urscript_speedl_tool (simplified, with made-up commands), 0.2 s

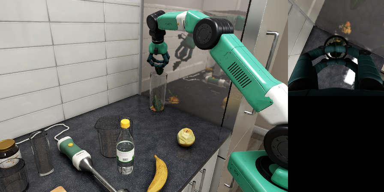R 90 230 990, 12 90 41, 96 0 -29, 0, tips 18 -8 130, 18 5 130, -18 7 130, -18 -8 130. Camera 507, 1 39 92, 100 -3 0

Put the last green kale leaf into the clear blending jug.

speedl(in_tool([-0.037, 0.000, 0.073, -0.01, -0.05, 0.04]), a=5)
rq_move(255)
set_thumb([0.000, 0.000, 0.000])
set_index([0.000, 0.000, 0.000])
set_middle([0.000, 0.000, 0.000])
set_ring([0.000, 0.000, 0.000])
